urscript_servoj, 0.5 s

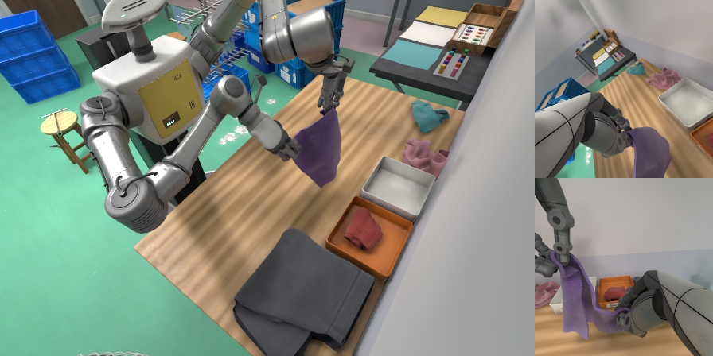R joints 81 41 -61 127 47 -97 134, 614 23 1042, 24 50 -83, 89 -45 -1, 0, tips 18 45 133, 25 59 135, 7 61 135, -11 55 131. L joints 134 36 -116 79 124 -99 140, 664 117 1140, 0 -15 -99, -1 -99 15, 0, tips 18 -46 133, 26 -61 136, 6 -58 134, -11 -55 132. Torso joints 602. Base. Camera 917 -448 1601, -41 47 -78, 80 59 -7
servoj([1.4206, 0.7180, -1.0677, 2.2191, 0.8186, -1.6959, 2.3312]) # right
rq_move(255) # right
set_thumb([0.018, 0.045, 0.133]) # right
set_index([0.025, 0.059, 0.135]) # right
set_middle([0.007, 0.061, 0.135]) # right
set_ring([-0.011, 0.055, 0.131]) # right
servoj([2.3323, 0.6201, -2.0160, 1.3773, 2.1642, -1.7268, 2.4453]) # left
rq_move(255) # left
set_thumb([0.018, -0.046, 0.133]) # left
set_index([0.026, -0.061, 0.136]) # left
set_middle([0.006, -0.058, 0.134]) # left
set_ring([-0.011, -0.055, 0.132]) # left
set_torso([0.602])
set_base([0.000, 0.000, 0.0000])

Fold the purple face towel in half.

servoj([1.4393, 0.7968, -1.0428, 2.2168, 0.8985, -1.5953, 2.0884]) # right
set_thumb([0.019, 0.058, 0.128]) # right
set_index([0.023, 0.050, 0.132]) # right
set_middle([0.007, 0.057, 0.133]) # right
servoj([2.3557, 0.6869, -2.0131, 1.5753, 2.0125, -1.6149, 2.2918]) # left
set_thumb([0.019, -0.059, 0.128]) # left
set_index([0.024, -0.050, 0.132]) # left
set_middle([0.006, -0.055, 0.133]) # left
set_torso([0.603])
set_base([0.000, 0.000, 0.0001])
